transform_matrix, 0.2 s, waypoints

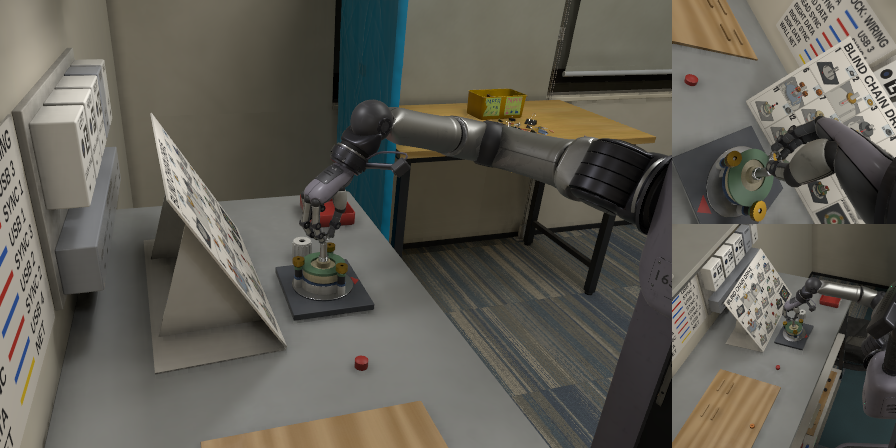R 409 -437 123, 0 0 -100, 100 1 0, 10, tips 13 27 104, 20 50 105, 5 50 105, -8 36 47. Base. Camera 872 263 546, -51 -74 -43, -83 56 4
matrix: -0.013 1.000 -0.004 0.409 1.000 0.013 0.003 -0.437 0.003 -0.004 -1.000 0.123; gripper: 0.010; thumb: 0.013 0.027 0.104; index: 0.020 0.050 0.105; middle: 0.005 0.050 0.105; ring: -0.008 0.036 0.047
base: 0.000 0.000 0.000

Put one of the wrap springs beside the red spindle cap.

matrix: -0.192 0.981 -0.001 0.462 0.981 0.192 -0.001 -0.340 -0.001 -0.002 -1.000 0.123; gripper: 0.000; thumb: 0.014 0.037 0.101; index: 0.019 0.044 0.103; middle: 0.005 0.046 0.103
